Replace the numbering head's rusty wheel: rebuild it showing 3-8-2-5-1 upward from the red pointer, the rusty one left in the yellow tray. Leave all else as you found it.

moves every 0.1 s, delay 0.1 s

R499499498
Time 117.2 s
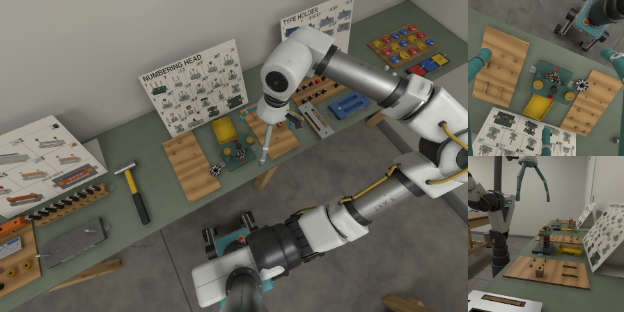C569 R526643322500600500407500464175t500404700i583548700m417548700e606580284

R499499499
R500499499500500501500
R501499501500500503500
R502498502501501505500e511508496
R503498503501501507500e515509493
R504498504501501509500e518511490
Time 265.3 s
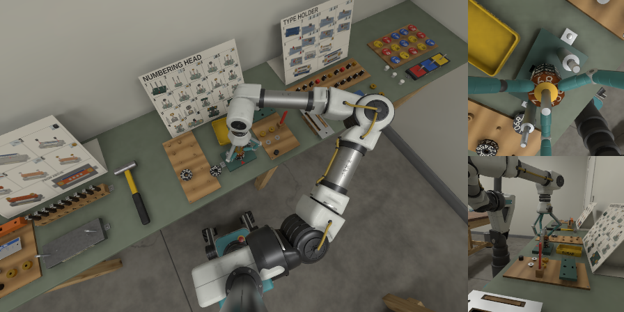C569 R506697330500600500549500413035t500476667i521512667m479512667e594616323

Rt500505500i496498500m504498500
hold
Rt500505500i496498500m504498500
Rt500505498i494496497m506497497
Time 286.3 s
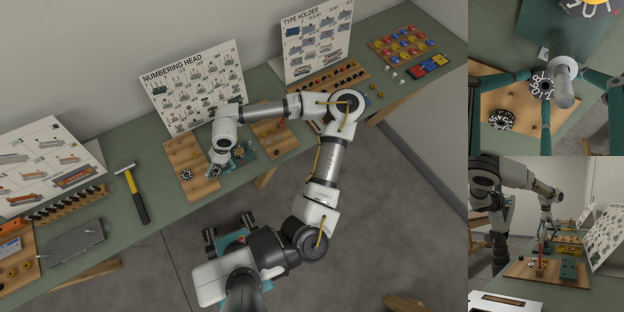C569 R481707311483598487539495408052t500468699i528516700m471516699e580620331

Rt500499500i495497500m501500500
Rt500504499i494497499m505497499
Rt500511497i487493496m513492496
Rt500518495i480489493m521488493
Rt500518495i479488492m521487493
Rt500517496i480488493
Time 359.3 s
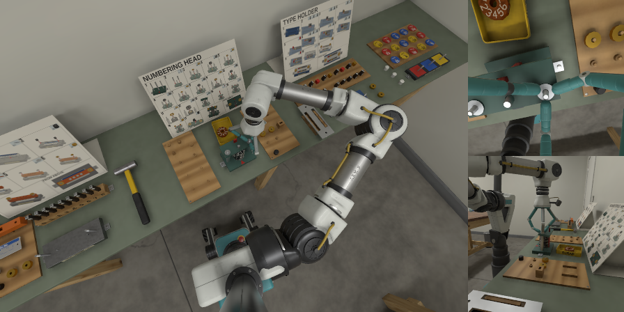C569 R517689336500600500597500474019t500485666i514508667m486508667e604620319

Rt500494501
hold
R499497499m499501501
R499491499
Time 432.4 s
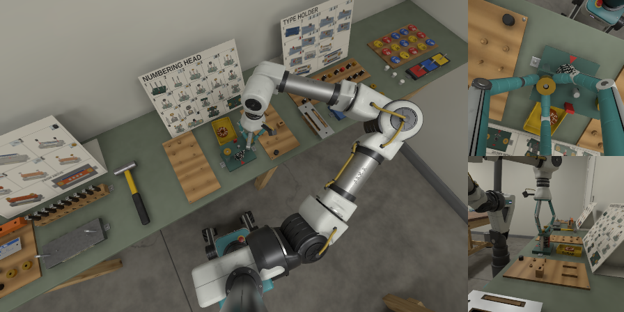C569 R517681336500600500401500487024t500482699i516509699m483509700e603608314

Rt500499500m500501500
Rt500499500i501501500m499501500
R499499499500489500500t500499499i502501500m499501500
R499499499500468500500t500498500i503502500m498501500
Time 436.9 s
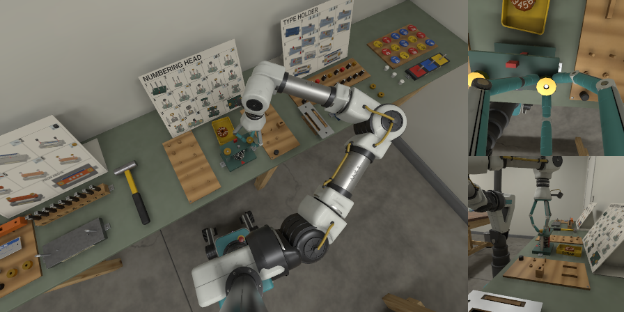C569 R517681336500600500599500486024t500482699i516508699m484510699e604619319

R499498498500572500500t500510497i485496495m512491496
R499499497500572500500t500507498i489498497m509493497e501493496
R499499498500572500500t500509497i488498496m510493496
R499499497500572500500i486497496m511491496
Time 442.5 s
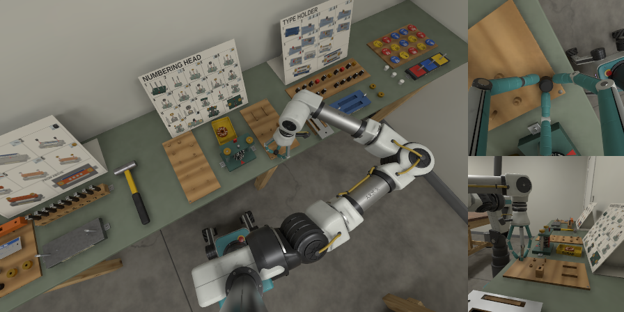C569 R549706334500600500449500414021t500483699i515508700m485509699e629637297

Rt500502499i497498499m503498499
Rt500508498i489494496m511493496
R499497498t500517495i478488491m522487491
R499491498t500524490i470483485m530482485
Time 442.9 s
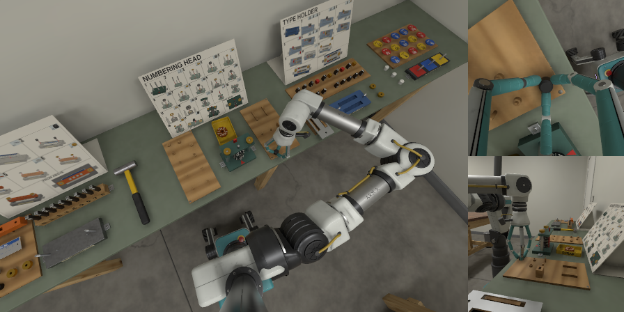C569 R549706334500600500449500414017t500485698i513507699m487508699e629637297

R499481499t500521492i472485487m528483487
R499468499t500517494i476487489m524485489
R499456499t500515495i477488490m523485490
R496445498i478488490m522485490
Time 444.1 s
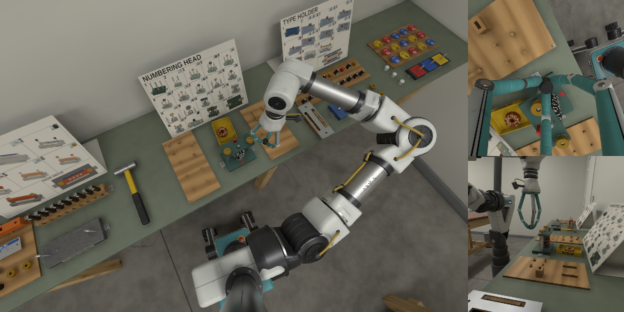C569 R527673332501600500449501414015t500487698i512507699m487508699e609611311

R440500493m517490493
R453504494m518489492
R467509495t500512496i482491493m519488492
R483508497t500513496i481491492m521488491
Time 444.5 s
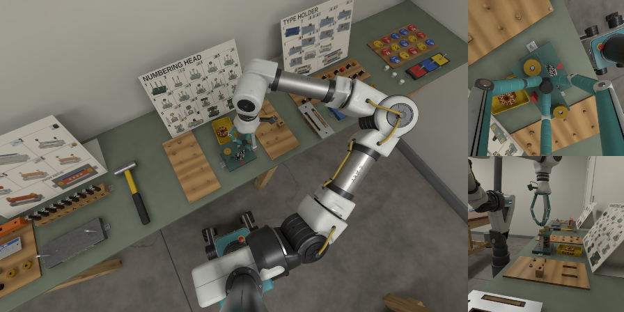C569 R510674330501600500449501414015t500487698i512507699m487508699e597605317

hold
hold
Rt500512496m519488492
hold
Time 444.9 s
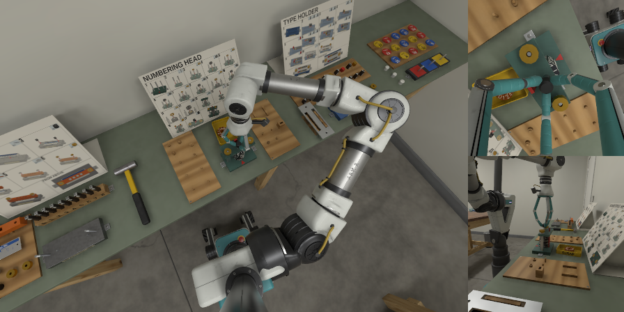C569 R506676330501600500449500414015t500487698i512507699m487508699e594605319

R499499498
R500499498
R501500498
R501501499
R501503499
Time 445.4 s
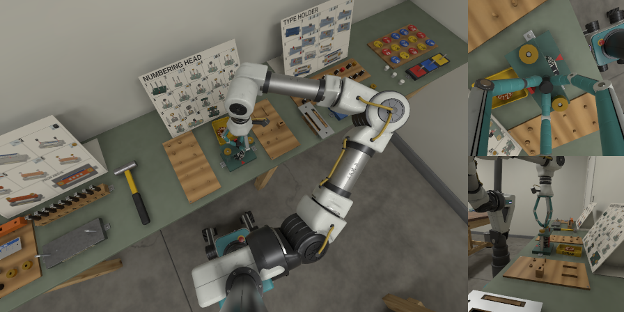C569 R506676330500600500449500414015t500487698i511507699m487508699e594605318

R500504499
R499505499
R499505499
R499507498m520489491
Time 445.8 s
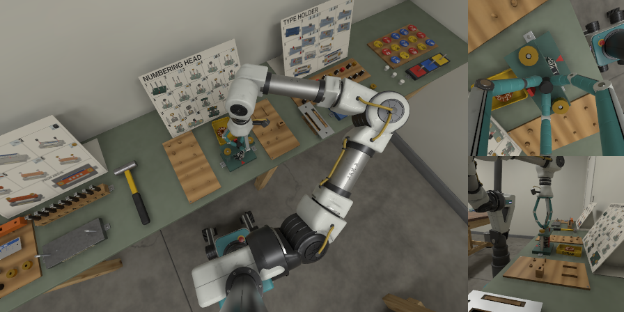C569 R507678330500600500449500414015t500487698i511507699m487508699e594606319

R499506498
hold
Rm521488491
hold
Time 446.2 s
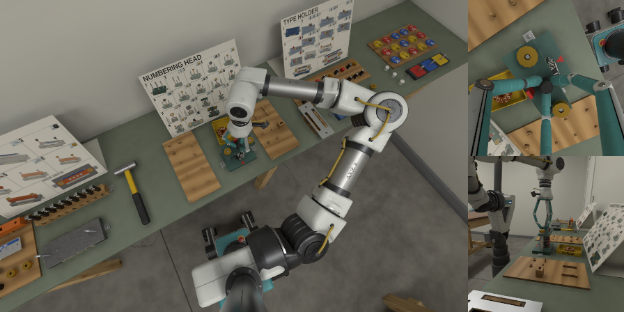C569 R506680330500600500449500414015t500487698i512507699m487508699e594607319

hold
Rt500525490i466482482m535480481
Rt500540480i449472466m552470465
R500501499t500543477i446471461m556468460
R500504499i445471461m556466459
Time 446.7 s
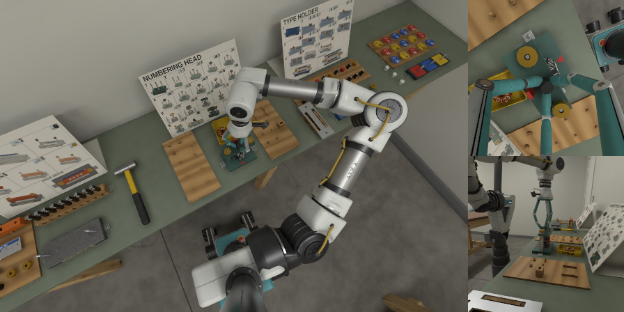C569 R506680330500600500449500414014t500488697i511506698m488508698e594607319

R499506498t499542478i442472459m556463457
R499508497i440474458m553460457
R501509494t500540479i454487469m543459464
R503510493t500537482i456491474m535461471
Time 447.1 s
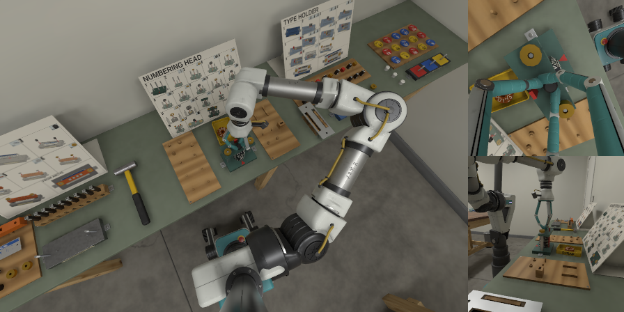C569 R506681330500600501449500414014t500491695i506487692m504516695e594607319

R505509493t500535484i459496480m519466482
Rt500530487i465499486m499483497
R501507494t500523492i473504493m491487503
Rt500516495i480508497m484491506
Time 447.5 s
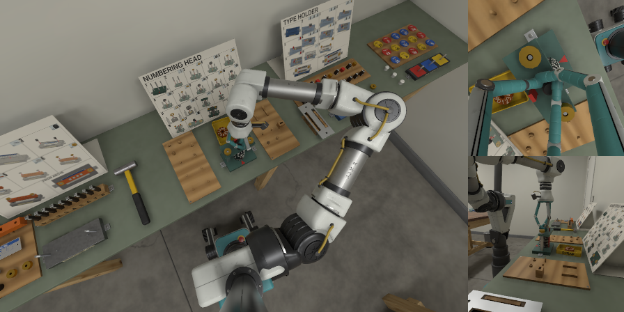C569 R506683331500600501449501414022t500491696i506484691m527503684e594608320

Rt500510498i487512500m479494509
Rt500506500i491514502m475496511
Rt500503501i496517504m471499512
R499505494t500501501i497518504m470499512
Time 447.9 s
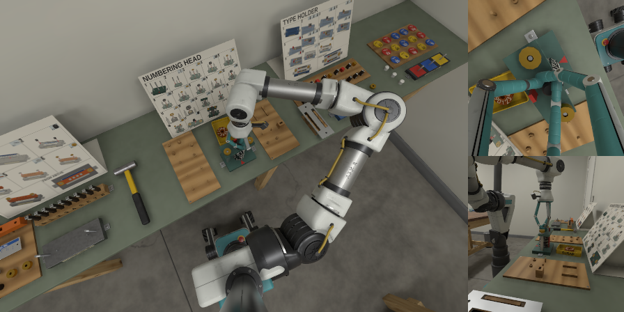C569 R506682331500600501449501414020t500491697i507485693m524504686e594608320

R499503494t500500501i498518504m470500512
R498500495t500500501i499518504m470501512
R498499496t500500501i499518504m471501511
R496499499t500501500i500513503
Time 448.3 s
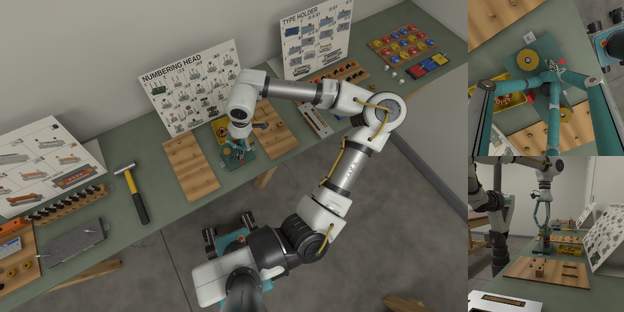C569 R506682330500600500449500414014t500488699i509492696m515507690e593608320

hold
Rt500501500m481497506
hold
hold
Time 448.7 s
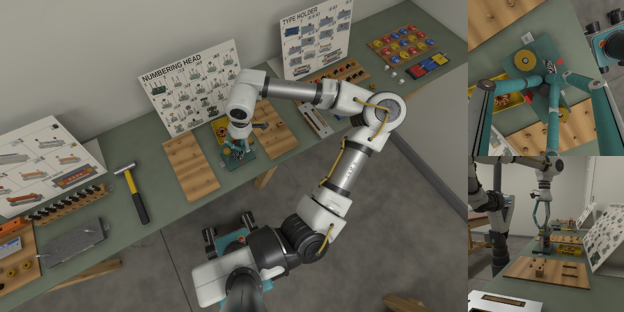C569 R506682330501600500449500414012t500486700i510499698m510510693e593608320

R496496501i499506501e503498497
R496493501i499506500m481496506
R496494501
R496498501
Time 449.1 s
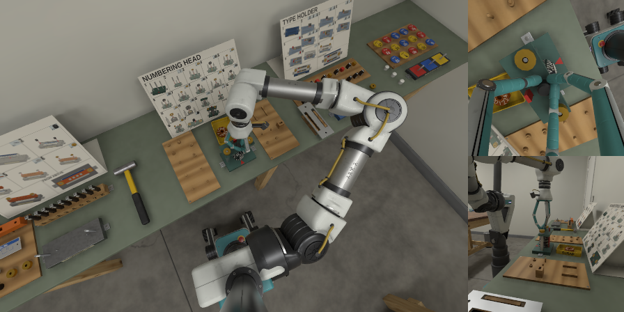C569 R506681329501600500449500414013t500486700i511503699m507511694e593607319

R497503501m484495504
R497504501m486498504
R497504502t500500499i501503500m484499505
Rt500495499i506506500m479502505
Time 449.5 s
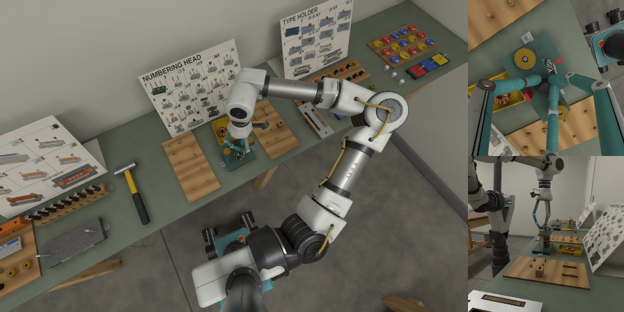C569 R506681330501600500449500414014t500485700i511504699m506511694e593607320

Rt500492500i508507501m477503506
Rt500493500m483498502
Rm491498501
Rm493498501
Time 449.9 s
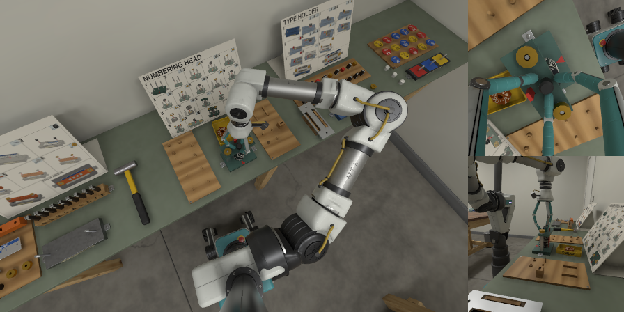C569 R506681330500600500449500414032t500477700i519511700m482513699e594607319

hold
R499499499
R499494498t500501500
R499487498m498500500
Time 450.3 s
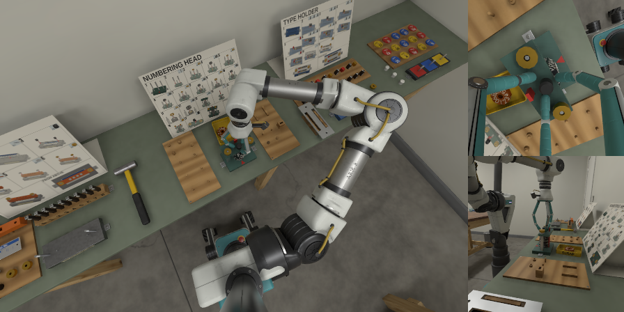C569 R506681330500600500449500414034t500476700i520511700m478511700e594607319

R498482498m501500500
R498481498m502500500
R498486499m502501500
R499492499
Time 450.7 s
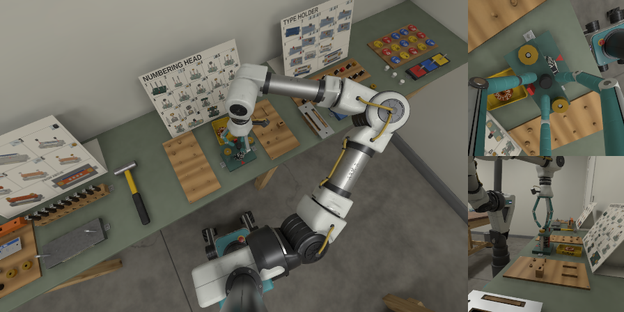C569 R506676330500600500449500414034t500477700i520511700m478511700e594605319

Rm501500500
Rt500503500i497498500m503498500
Rt500505500i495497500m505497500
Rt500505500i495497500m505497500
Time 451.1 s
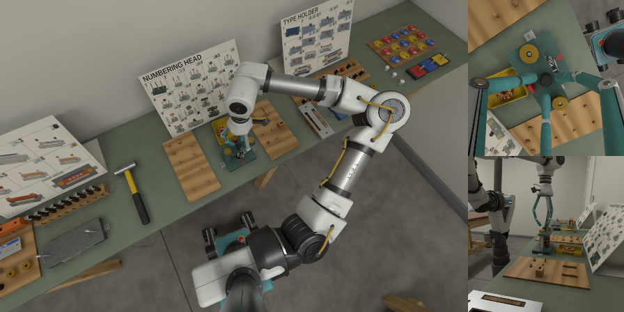C569 R506675330500600500449500414027t500480700i517510700m482510700e594605318

Rt500505500i495497500m505497500
Rt500505500i495497500m505497500
Rt500505500i495497500m505497500
Rt500505500i495497500m505497500
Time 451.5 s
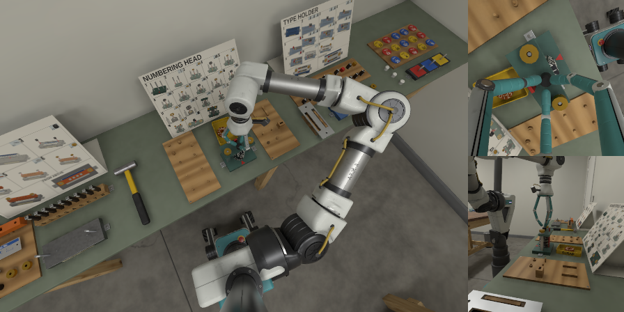C569 R506675330500600500449500414014t500486700i511506700m488507700e594605318

Rt500505500i495497500m505497500
Rt500505500i495497500m505497500
Rt500505500i495497500m505497500
Rt500505500m505498500
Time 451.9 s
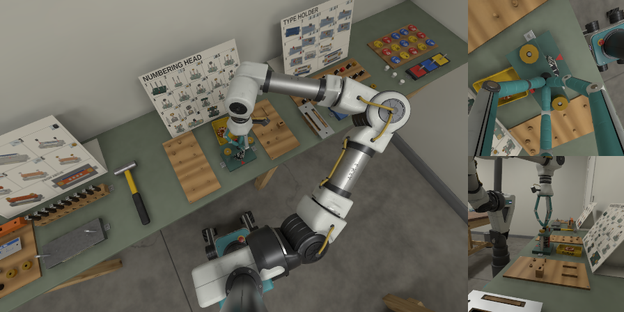C569 R506675330500600500449500414000t500493700i505503701m494503701e594605318

Rt500506498i491495497m508496497
hold
R499501499t500506498m508495497
R499504499
R499506498m508496497
R499507498
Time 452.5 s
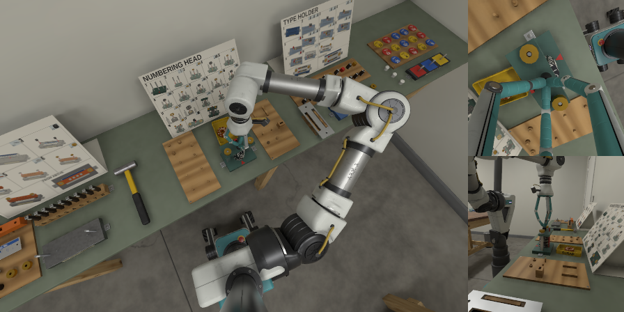C569 R506676330500600500449500414000t500494700i504502701m495503700e594605319

R499509499
R500511499t500506498
R500513500t500523489i471484484m529484484
R500515500t500540477i451473465m549473465
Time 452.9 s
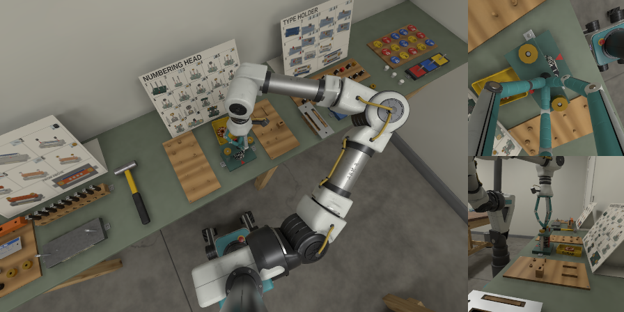C569 R506676330500600500449500414000t500494700i504502700m495502700e594605319

R500515500t500550469i441467451m559467451
hold
Ri442467453m558468453
Rt500548471m557468454
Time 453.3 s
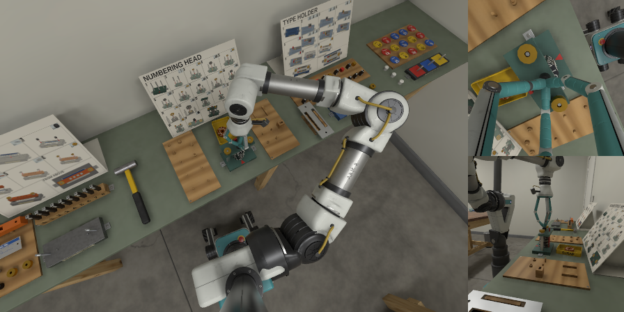C569 R506677331500600500449500414000t500495697i503501697m497501697e594606320

hold
Rt500497502i500501502m500501502
R500511501t500499502i499501502m501501502
R500507500t500500502
R500502500t500502501
R500498500t500503501
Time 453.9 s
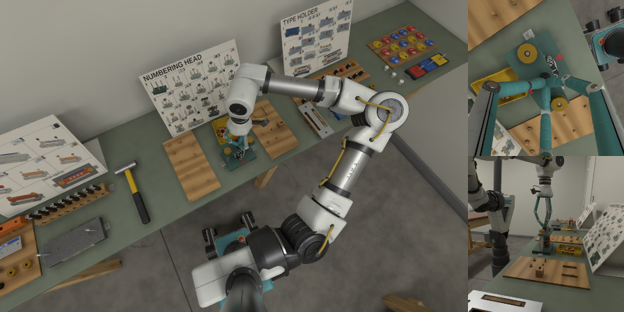C569 R506677331500600500449500414000t500494699i504502699m496502699e594606320

R500496500t500493500i507505500m493504500
Rt500487500i512507500m489506500
Rt500484500i514508500m486508500
hold
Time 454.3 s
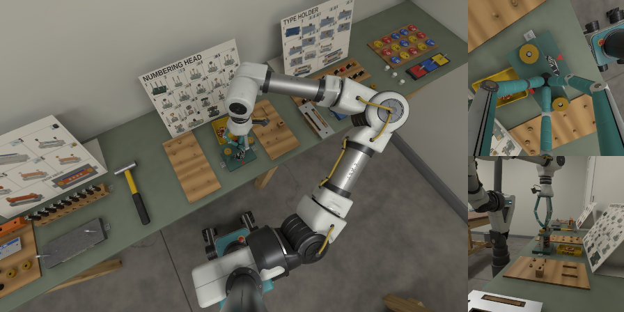C569 R506676330500600500449500414013t500487699i511507699m489506699e594605319

hold
hold
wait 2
R499501498e504501499
R500506498e503501499
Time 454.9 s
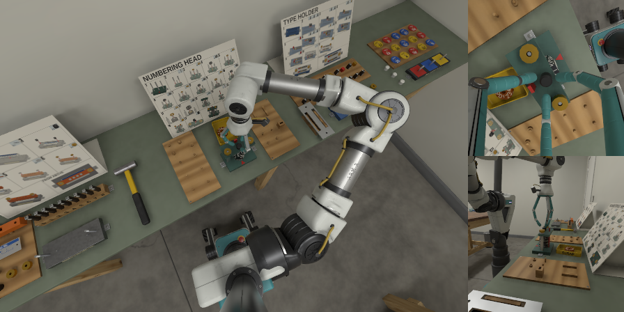C569 R506676330500600500449500414034t500477700i520512700m480512700e594605319

R500510498
R500513499
R499512499
hold
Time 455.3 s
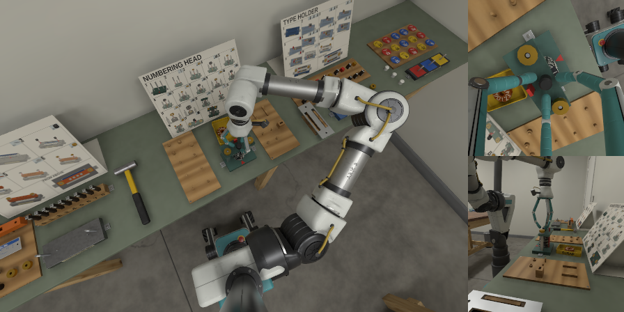C569 R506680330500600500449500414034t500477700i520512700m480512700e594606319

hold
hold
Rt500506500i495497500m505497500
hold
Rt500506500i495497500m505497500
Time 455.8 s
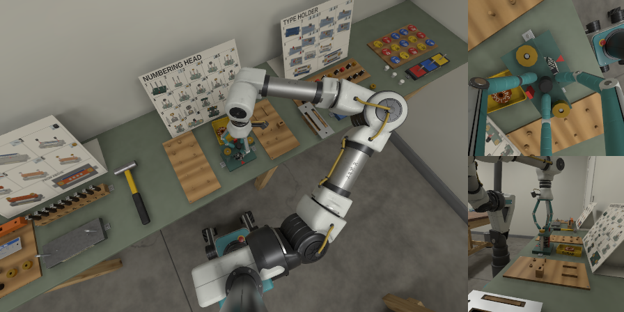C569 R506681330500600500449500414031t500479700i519511700m481511700e594606319

Rt500502499i498499499m501499499
Rt500512495i485491494m515491494
Rt500524491i472484487m528484487
Rt500529488i466480482m535480482
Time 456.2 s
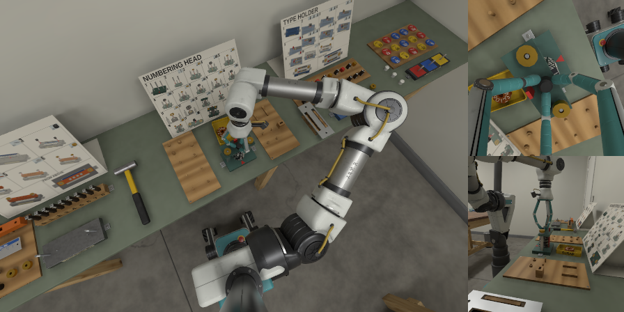C569 R506681330500600500449500414018t500485699i513508699m487508699e594606319

Rt500530487i464479480m537479480
Rm536480481
Rt500531486i461476477m539478478
Rt500534484i457474474m543476475
Rt500536483i455473472m545475473
Rm545476473
Ri456473472
hold
Rt500535484i456473473m544477474
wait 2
Rt500518493i477486489m524488489
Rt500500499i500500501m500500501
Rt500499500i501500500m499500500
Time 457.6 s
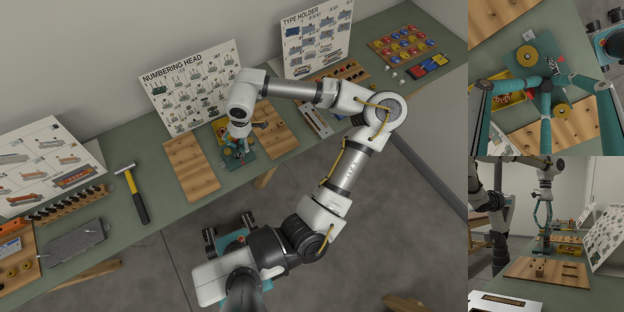C569 R506681330500600500449500414015t500486698i512508698m488507698e594606319

Rt500499500i501501500m499500500
Ri501501499m499501499
Rt500499499i502501499
Rt500494500i505503500m495504500
Rt500492501
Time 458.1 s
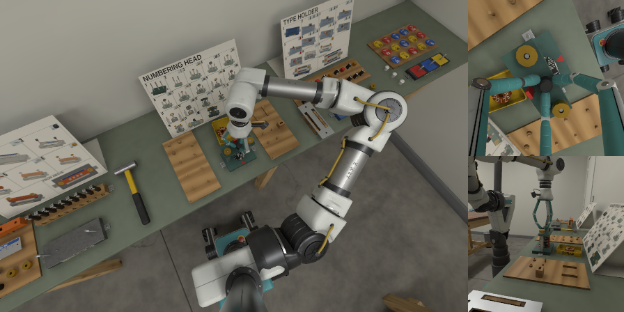C569 R506681330500600500449500414022t500483698i515509698m485508698e594606319

Rt500495501i504502501m496503501
Rt500499501
R499493499
R499484499
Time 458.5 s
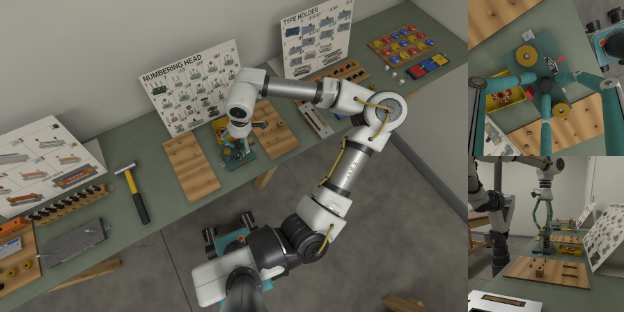C569 R506680330500600500449500414034t500476699i520512699m480512699e594606319

R499471499t500494500i506503500m494503500
R500461498t500488500i511506500m489506500
R502452494t500484500i514508500m486508500
R506446487t500484500i515508500m486509500e505483486
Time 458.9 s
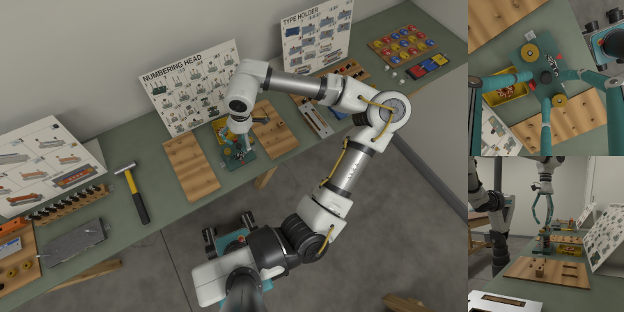C569 R506669330500600500449500414058t500464699i530518699m469518699e594603317

R511446477t500485500i514508500m486508500
R517452466
R519462462
R518473465
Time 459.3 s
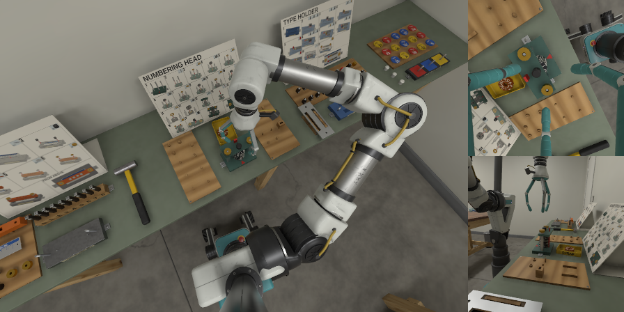C569 R510655322500600500449500414088t500449699i544525699m456525700e596598313

R513482475
R507490485
hold
hold
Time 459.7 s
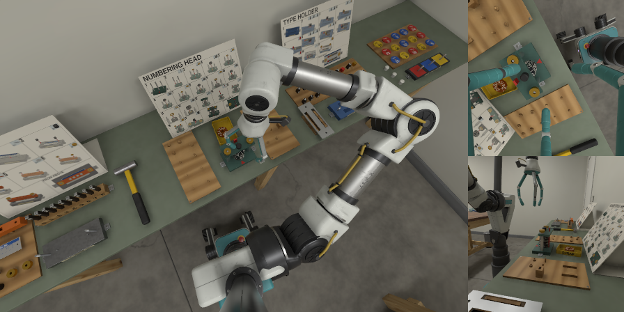C569 R514649315500600500449500414089t500449699i544525699m456525699e600597309

hold
hold
hold
hold
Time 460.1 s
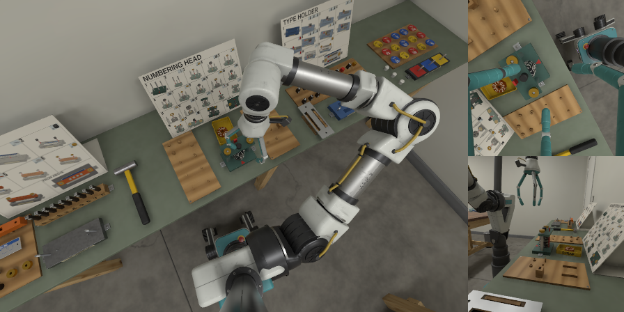C569 R515649315500600500449500414089t500449699i544525699m456525699e600597309

hold
hold
hold
hold
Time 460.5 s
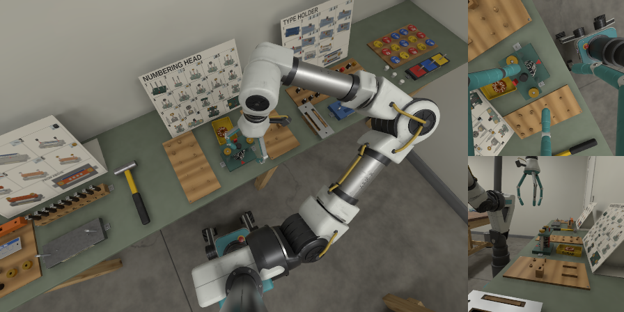C569 R515649315500600500449500414089t500449699i544525699m456525699e600597309

done
